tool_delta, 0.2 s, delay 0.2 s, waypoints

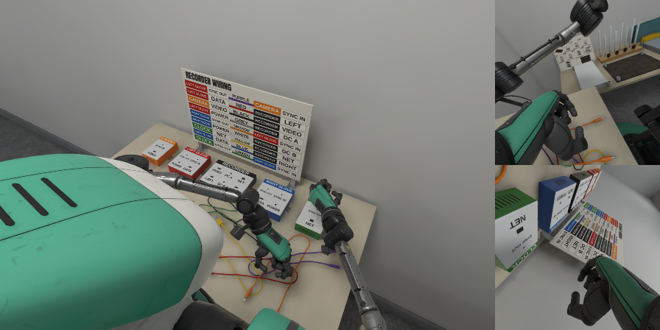R 270 730 624, 60 18 78, -79 -1 61, 11, tips 18 29 106, 18 66 108, 6 44 74, -10 40 66, -21 39 60. L 56 772 348, -15 94 -32, -91 -1 41, 11, tips 18 -29 106, 17 -66 108, 6 -43 74, -10 -40 66, -21 -39 60. Base. Camera 917, -1 70 71, 100 1 0

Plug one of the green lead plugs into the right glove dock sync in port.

R500501501500500500499t500499500i500500500m500500500r500500500l499499500 L492477563500508503500t500500500i500500500m500500501r500500500l500500499 B500500500
